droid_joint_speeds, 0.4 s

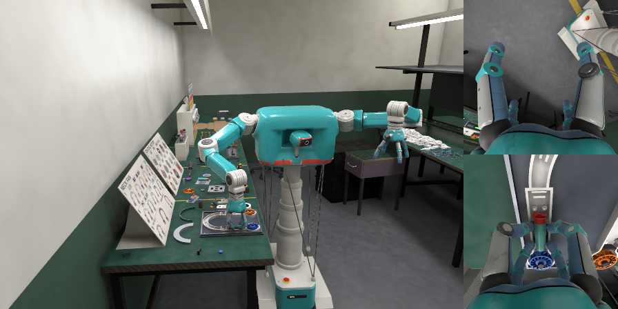R joints 60 54 -62 74 -102 82 76, 538 -356 832, -1 -1 -100, -70 71 -1, 34, tips 0 -24 123, 22 0 123, 0 23 122, -23 0 122. L joints 64 81 -39 114 -78 106 -40, 394 360 1071, 0 0 -100, 0 -100 0, 126, tips 0 73 123, 73 0 123, 0 -73 123, -73 0 123. Torso joints 440. Base. Camera 1729 -404 1516, -95 3 -30, 4 100 -2

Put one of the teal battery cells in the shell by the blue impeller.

[0.02, 0.02, 0.01, 0.03, 0.02, 0.03, 0.01, 0.73, 0.000, 0.000, 0.000, 0.003, 0.000, 0.000, 0.000, 0.000, 0.000, -0.001, 0.000, 0.002, 0.00, 0.00, 0.00, 0.00, 0.00, 0.00, 0.00, 0.00, 0.000, 0.000, 0.000, 0.000, 0.000, 0.000, 0.000, 0.000, 0.000, 0.000, 0.000, 0.000, 0.000, 0.000, 0.000, 0.000]
